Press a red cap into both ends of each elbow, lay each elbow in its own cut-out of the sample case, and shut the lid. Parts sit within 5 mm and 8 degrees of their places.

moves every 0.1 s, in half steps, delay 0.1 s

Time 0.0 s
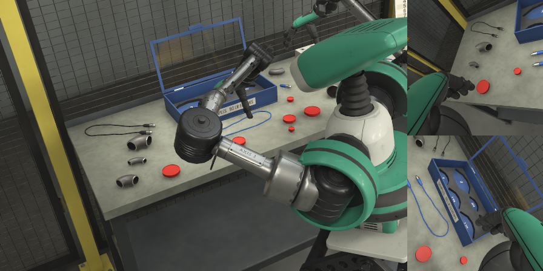C534 R561678631500600500413500549096t515488623i521606624m504606625r487607622l472604602e638687594 L495688552501600500587499450096t515512623i521394624m504394625r487393622l472396602e475648465

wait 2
Li501500500r500511501l500502501
Li502500500m501500500r500542494l502524507
Li502500500m502500500r502563467l506554496
Lr503550448l507561468
Lr502523457l505538455
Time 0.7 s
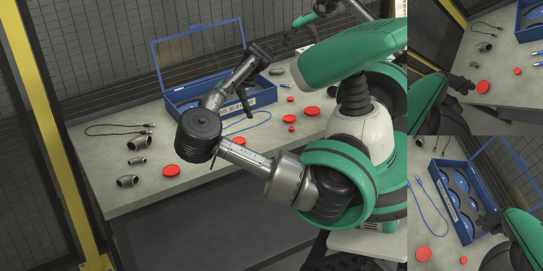C534 R561678631500600500413500549096t515488623i521606624m504606625r487607622l472604602e638687594 L495688552501600500587499450096t515512623i523394624m505394625r488450602l476438605e475648465

Ll501511465
Ll500500486
Lr500500498l501500497
Lr500500498l501500498
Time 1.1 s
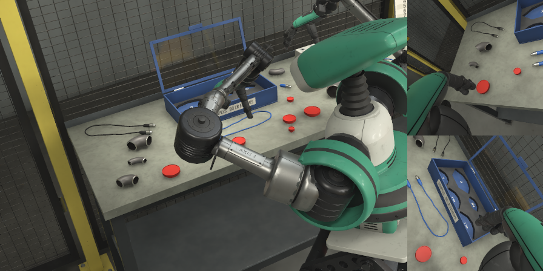C534 R561678631500600500413500549096t515488623i521606624m504606625r487607622l472604602e638687594 L495688552501600500587499450096t515512623i523394624m506394625r490461570l478462563e475648465

Ri501500500r500489501l500498501 Lr500500498
Ri502500500m501500500r500458494l502476507 Lr500500498
Ri502500500m502500500r502437467l506446496 Ll500500499
Rm502500500r503450448l507439468
Rl505462455 Lr500499499l500499499
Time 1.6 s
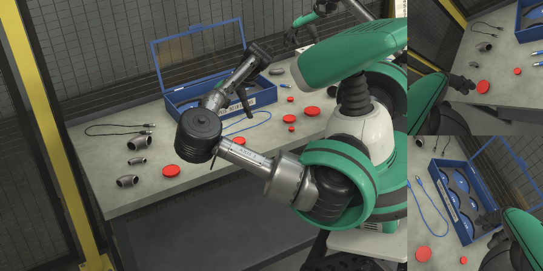C534 R561678631500600500413500549096t515488623i523605624m505606625r488562613l474576609e638687594 L495688552501600500587499450096t515512623i523394624m506394625r490461568l479462561e475648465

Rl501489465
Rl500500486 Lr500499499
Rr500500495l501500495
Rl501501497
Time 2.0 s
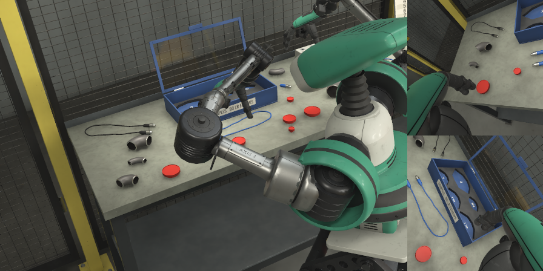C534 R561678631500600500413500549096t515488623i523606624m506606625r490540571l478538563e638687594 L495688552501600500587499450096t515512623i523394624m506394625r490460567l479461560e475648465

R498502499r500501497l500501497
R494504498499500502500l500501499
R489508498e496508502
R484512497496498502500e490512505
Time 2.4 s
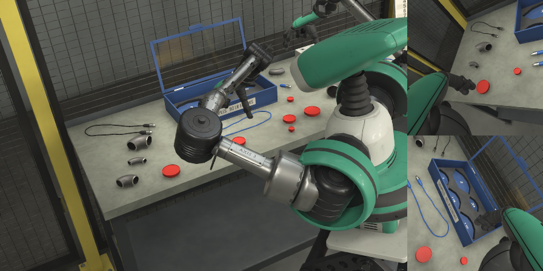C534 R560679630500600500413500549096t515488623i523606624m506606625r490540566l479539560e638688594 L495688552501600500587499450096t515512623i523394624m506394625r490460566l479461560e475648465

R481514494495498503500e488514505
R475516492495498503500e488516505
R469518489495498503500e482514508
R465522486495496503500e483518507
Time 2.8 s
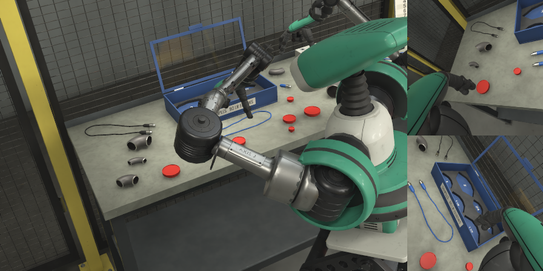C534 R555682629498600496412500548096t515488623i523606624m506606625r490541566l479539560e634691595 L495688552501600500587499450096t515512623i523394624m506394625r490460566l479461560e475648465

R459520483493494505500e479518509
R453520481493494505500e475518510
R450520478493494505500e471518512
R445520471493492505500e468518512
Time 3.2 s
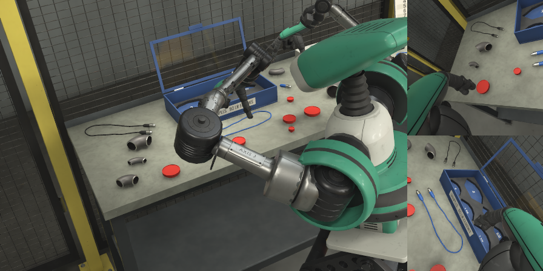C534 R548686626496600492411500545096t515488623i523606624m506606625r490541566l479539560e631694597 L495688552501600500587499450096t515512623i523394624m506394625r490460566l479461560e475648465

R442518466493492505500e465518512
R439514463496490505500e461514514
R437512459497490503500e460510516
R437510454497488503500e457506516
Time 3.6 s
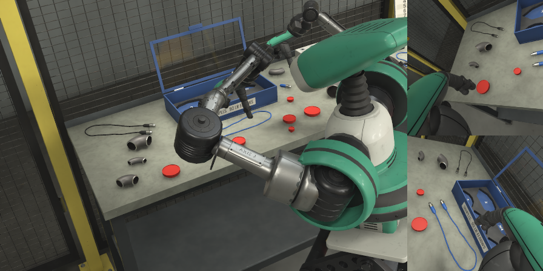C534 R535690619494599487408500540096t515488623i523606624m506606625r490541566l479539560e623697600 L495688552501600500587499450096t515512623i523394624m506394625r490460566l479461560e475648465

R437506451499488504500e456504515
R440504451500488503500e457504513
R442504448502488501500e456496515
R446502446503488500500e457492513
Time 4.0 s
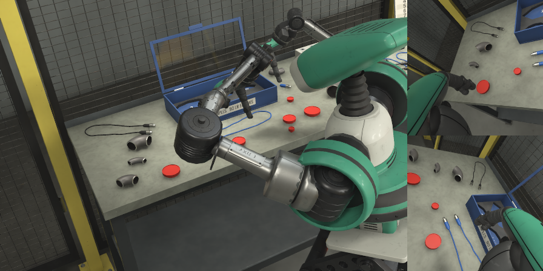C534 R521692608495599486405499531096t515488623i523606624m506606625r490541567l479539560e612696604 L495688552501600500587499450096t515512623i523394624m506394625r490460566l479461560e475648465

R451502447504488501500e458490512
R454500449504490501500e464486511
R460502452506490500500e467482511
R466500457506490500500e471480509
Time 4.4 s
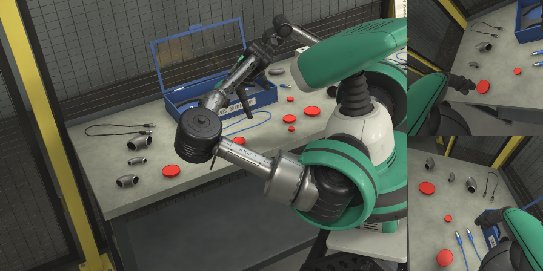C534 R510693598497599489403499523096t515488623i523606624m506606625r490541566l479539560e603693607 L495688552501600500587499450096t515512623i523394624m506394625r490460566l479461560e475648465

R472502460506492500500e475478507
R476502463507494498500e478478507
R479502469508494499500e482478506
R484502473507494501500e486480504
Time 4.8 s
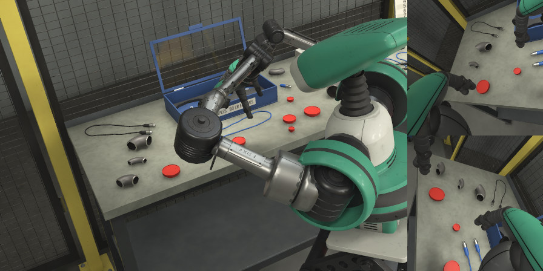C534 R504693590499600494402500517096t515488623i523606624m506606625r490541566l479539560e598688609 L495688552501600500587499450096t515512623i523394624m506394625r490460566l479461560e475648465

R487502478506496500500e486482504
R489502482504496498500e489484504
R493502486504498498500e490486502
R495500490e494490500
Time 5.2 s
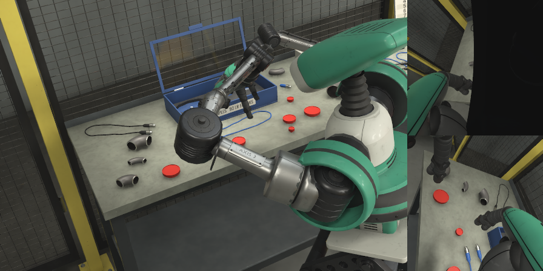C534 R501694586500600499401500514096t515488623i523606624m506606625r490541566l479539560e595685609 L495688552501600500587499450096t515512623i523394624m506394625r490460566l479461560e475648465

R498500493e497496500
R500500497500498500500e500498500
R500500500
hold
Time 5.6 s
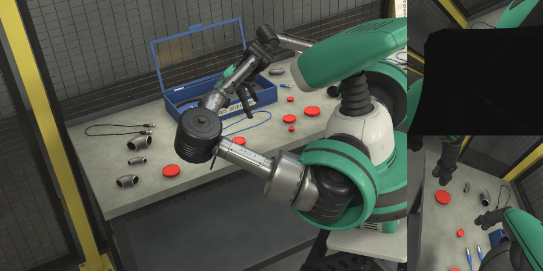C534 R501694585500600500401500514096t515488623i523606624m506606625r490541566l479539560e595685609 L495688552501600500587499450096t515512623i523394624m506394625r490460566l479461560e475648465

hold
R499508507502504504500t500501500i500497501m500499500 L487502484500504500500
R496518520505510510500t500506501i500490501m500493500 L470508464500508500500
R494530534505516515500t500512501i500486501m500488500 L450516438500516500500
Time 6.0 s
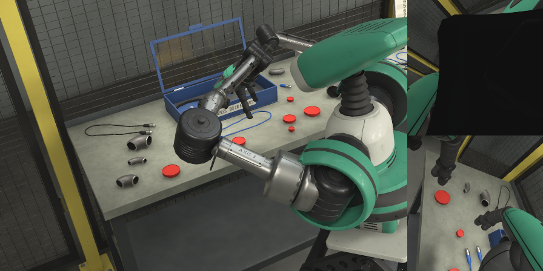C534 R500695586498600501401498515096t515488623i523604625m506606625r490541566l479539560e597685609 L494688550501600500586499448096t515512623i523394624m506394625r490460566l479461560e472649460

R491540545507520519500t500514501i501489500m500488500 L432522417500522500500
R487548552509524523500i501496500m500495500 L422526406500524500500e476540366
R487548555509526523500t500503500i500498500m500495500 L419528404500524500500
R489550556507524525500t500504500i500497500r500500499l500500499 L419528404499524502500
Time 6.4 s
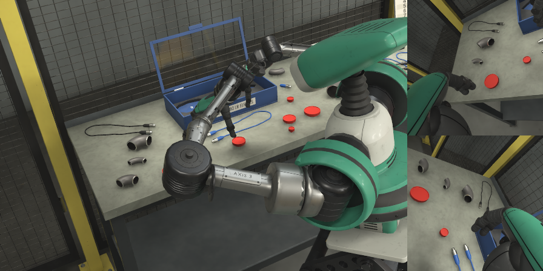C534 R497704597484598508406483530074t515503624i524591626m506594625r490541567l479539560e608685608 L479693533501600500576500435096t515512623i523394624m506394625r490460566l479461560e467658433

R489550556507524525500t500512500i499493500m500493499r500500497l500500498 L421526405499524502500
R488550553509524523500t500502500i500499500m500499500r500499500l500500499 L422526406500524500500e536536375
R489546549510524522500t500497500i500502500r500500501l500500501 L427524410500522500500
R491536537508518518500l500500501 L442518429500518500500
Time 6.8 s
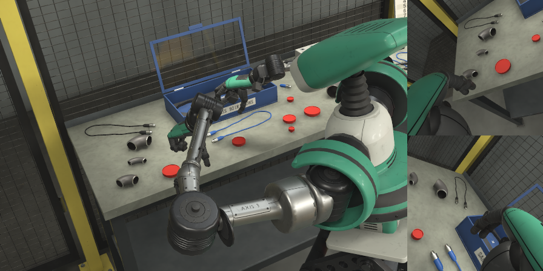C534 R495713608471594516416467543062t515510625i523586626m506588625r490540565l479539559e613685607 L464698515500600500565500424096t515512623i523394624m506394625r490460566l479461560e471665412

R495526527505512512500i500502500 L460514452499512502500
R497512516502506507500 L480506477
Rt500499500 L494502495
R500500500 L500500500498500499500
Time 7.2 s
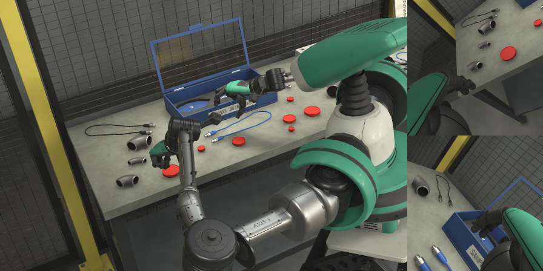C534 R493719614464590523424457549071t515504625i524590626m506590625r490540566l479539560e614687606 L455702504500600500558501418096t515512623i523394624m506394625r490460566l479461560e477669401

hold
L500498500500500500500
hold
hold
hold
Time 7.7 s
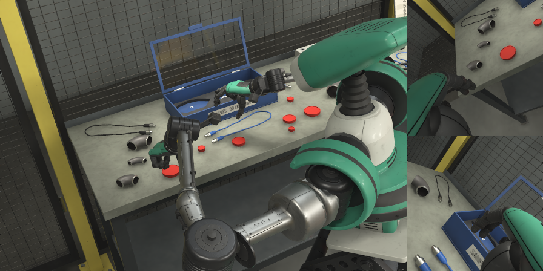C534 R493719614464590523424457549071t515504625i524590626m506590625r490540566l479539560e613687606 L455701504500600500558500418096t515512623i523394624m506394625r490460566l479461560e477669401

L502498501
hold
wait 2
B500499497
B500495488
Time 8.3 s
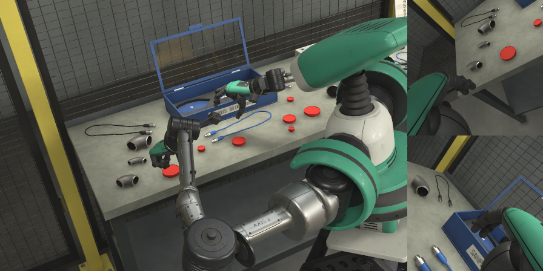C534 R493719614464590523424457549071t515504625i524590626m506590625r490540566l479539560e613687606 L455701505500600500558500418096t515512623i523394624m506394625r490460566l479461560e477669401

B500490476
B500485463
B500481451
B500477441
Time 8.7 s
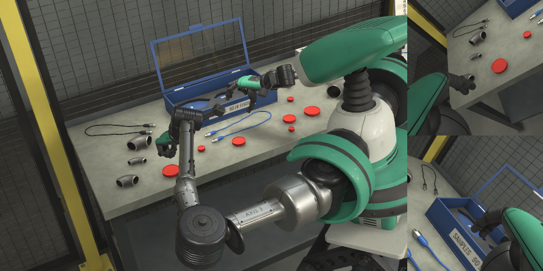C534 R507719625467590527428457555071t515504625i524590626m506590625r490540566l479539560e624687607 L459701519500600500550500414096t515512623i523394624m506394625r490460566l479461560e474669411

B499474433
B499472428
B499470424
B499470423
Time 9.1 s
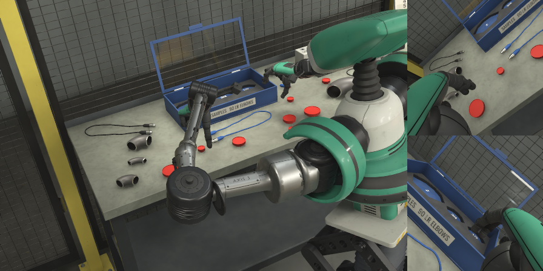C534 R543719645472590533441457569071t515504625i524590626m506590625r490540566l479539560e652687604 L475701551500600500532500405096t515512623i523394624m506394625r490460566l479461560e468669441

B499470425
B499472429
B499475435
B499478443
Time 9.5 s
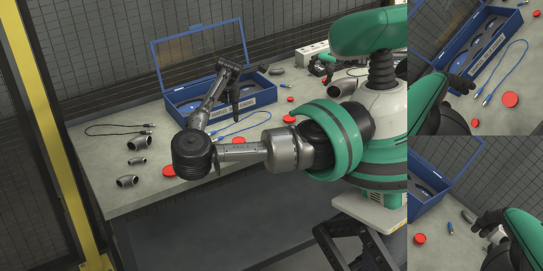C534 R592719660481590538459457581071t515504625i524590626m506590625r490540566l479539560e691687592 L503701585500600500508500400096t515512623i523394624m506394625r490460566l479461560e470669484

B500482454
B500487466
B500492479
B500496491
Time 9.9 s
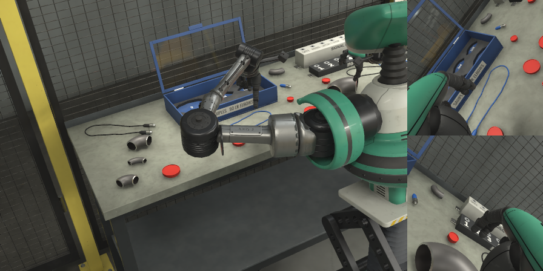C534 R613719662485590540468457584071t515504625i524590626m506590625r490540566l479539560e704687585 L517701597500600500498500400096t515512623i523394624m506394625r490460566l479461560e473669499

hold
hold
hold
hold
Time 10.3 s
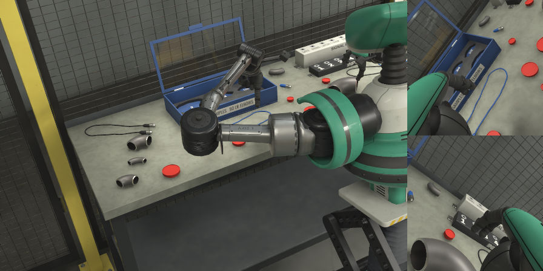C534 R614719662485590540468457585071t515504625i524590626m506590625r490540566l479539560e706687584 L518701597500600500497500400096t515512623i523394624m506394625r490460566l479461560e474669501

R502502501
R496510505
R491522511
R487538521500502500500
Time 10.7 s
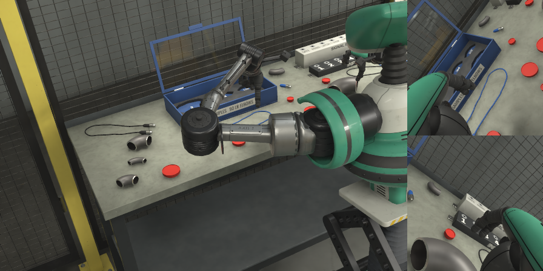C534 R613721663485590540468457585071t515504625i524590626m506590625r490540566l479539560e705689585 L518701597500600500497500400096t515512623i523394624m506394625r490460566l479461560e474669501

R485550527
R486552525
R490544521
R493538518
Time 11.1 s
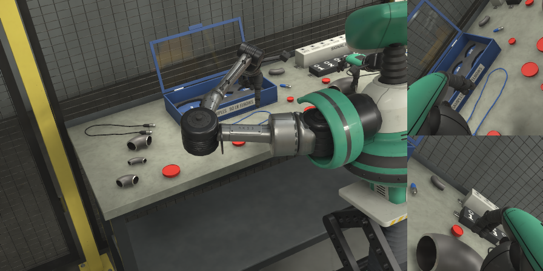C534 R610732669486591540469457585071t515504625i524590626m506590625r490540566l479539560e700696587 L518701598500600500497500400096t515512623i523394624m506394625r490460566l479461560e474669501

R494534513499500502500
R495532515
R495530515
R496524510
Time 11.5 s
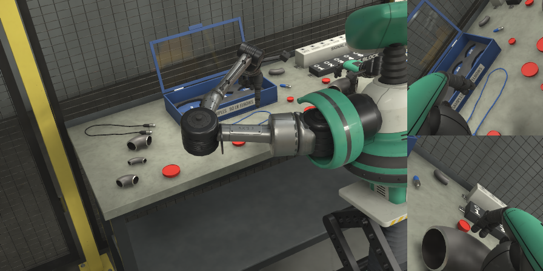C534 R609739672485591539469458585071t515504625i524590626m506590625r490540566l479539560e697700588 L518701597500600500497500400096t515512623i523394624m506394625r490460566l479461560e474669501

R498516506
hold
hold
hold
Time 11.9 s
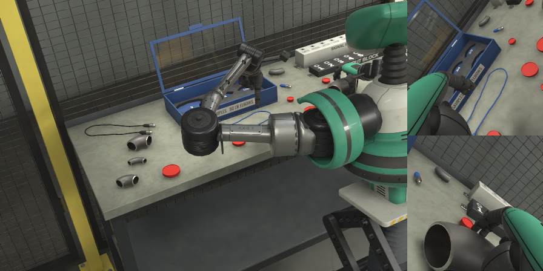C534 R609741673485591540469458585071t515504625i524590626m506590625r490541566l479539560e697701588 L518701597500600500497500400096t515512623i523394624m506394625r490460566l479461560e474669501

hold
Rt500504500i500496500m500495500 Lt500495501i500509501m500506500
R500504500 Lt500489501i500514501m500511500
Rt500504500i500496500m500495500 Lt500489501i501514500m500512500
Rt500504500i500496500m500499500 Lt500489500i501504500m500511500
Rt500504500i500501500 Lt500495500i500502500m500505500
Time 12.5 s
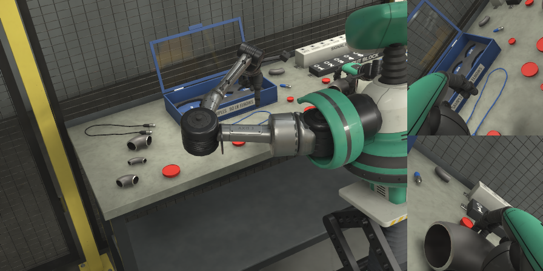C534 R609741673485591540469458585064t515507625i524586626m506586625r490541566l479539560e696701588 L518701597500600500497500400081t515502624i523408625m506404625r490460566l479461560e474669501

Rt500504500i500501500 Lt500495500i500503500
Rt500499500 Lt500484500i499510500m500507499r500500497l500500498
Rt501514499i500492500m500492499r500500499l500500499 Lt500499500i500501500m500501500r500500499l500500499
Rt502530495i499484499m500484497r500500497l500500497 Li500497500
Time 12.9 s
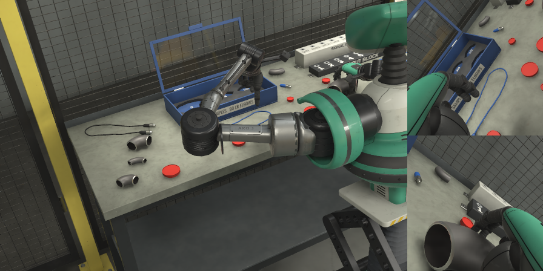C534 R609741673485591540469458585062t515510625i524587626m506586625r490541566l479539560e696701588 L518701597500600500497500400066t515493624i524413625m506411625r490460566l479461560e474669501

Rt503541489i498478497m500479495l501500497 Lr500500501l500500501
R500502500r500500497 Lr500500501
Rt504541488i498477496m500477494r500500497l501501498
Rm500477495l501501498 L506502505500502500500
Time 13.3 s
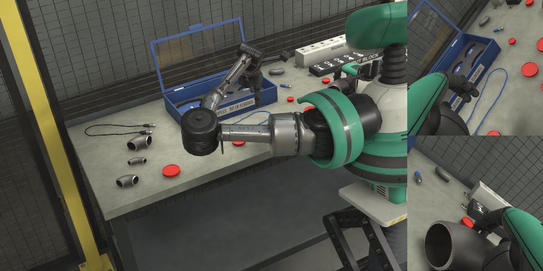C534 R609741673485591540469458585056t515513624i524584625m506585625r490541562l479539556e697701588 L518701597500600500497500400070t515495624i524411625m506410625r490460566l478461559e474669501

Rr500500497l500500498 L519506514500504500500
R500494500i498477497l500500498 L536512529500510500500
R500484500r500501497l500500498 L557518544500514500500
R500464500 L571524553500518500500
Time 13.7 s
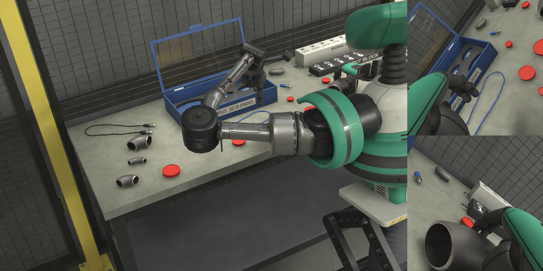C534 R609741673485591539469458585056t515513625i524584625m506584625r491541559l479540554e697701588 L523703602500600500492500400070t515496624i524410625m506410625r490460566l478461560e475669510

R500440500i498479497l500501498 L575526557500520500500
R499424492498498499500m500480495r499501498 L576526555500520500500e526500580
R500418482495494496500 L576526555502518501500e533500581
R499416462491488492500 L575524557503518500500e537504577
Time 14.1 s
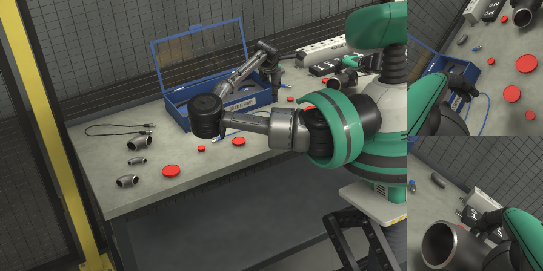C534 R609732673485591539469459585053t516514624i524581626m506581625r490542557l479541552e697698589 L537708613500600499480499402070t515496624i524410625m506410625r490460566l478461560e479670523

R500418442484480488500 L575524557503520500500
R500426423476474485500 L575524557503520500500
R498432414473472482500 L576526555501520498500
R496434410473470482500 L575526557501518498500
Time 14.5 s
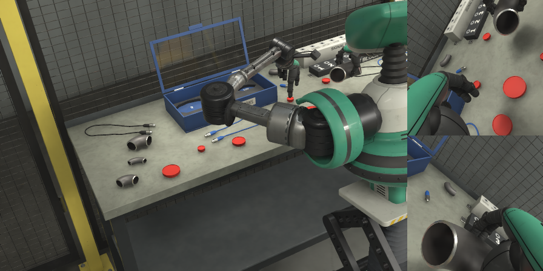C534 R609716661489596526455472585053t516514624i525581626m506581625r490542556l478541551e701689589 L554714625500600499466499406070t515496624i524410625m506410625r490460566l478461560e488671540

R498436411472470484500 L574526556503518500500e560510562
R497444424475474486500 L563520546502516501500e553506549
R499458443481480489500 L545514534503512500500e541506535
R499474467488488492500 L526508519501506498500
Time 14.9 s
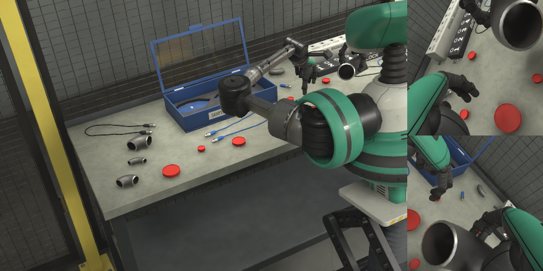C534 R608704642497600506436494577053t516514624i525581626m506581625r490542556l478541551e700684591 L569719636499600499454499411070t515496624i524410625m506410625r490460566l478461560e500673553

R496486486 L509502508
R498492496 L502498501
hold
hold
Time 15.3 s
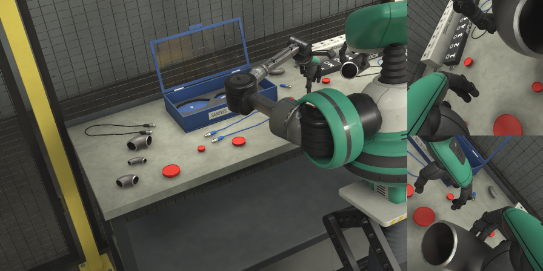C534 R608701637500600500432500573053t516514624i525581626m506581625r490542556l478541551e699684592 L573720639500600499451500413070t515496624i524410625m506410625r490460566l478461560e503674555

hold
hold
hold
L500500497
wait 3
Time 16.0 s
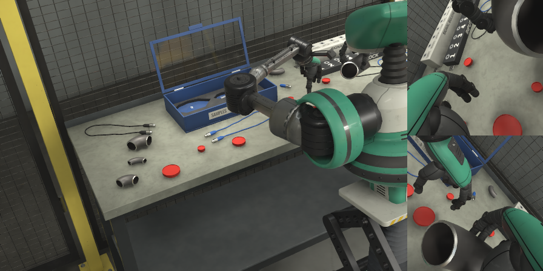C534 R608701637500600500432500573053t516514624i525581626m506581625r490542556l478541551e699684592 L573720639500600500451500413070t515496624i524410625m506410625r490460566l478461560e503674555

L498512496
L498528496
L497548495
L497562495
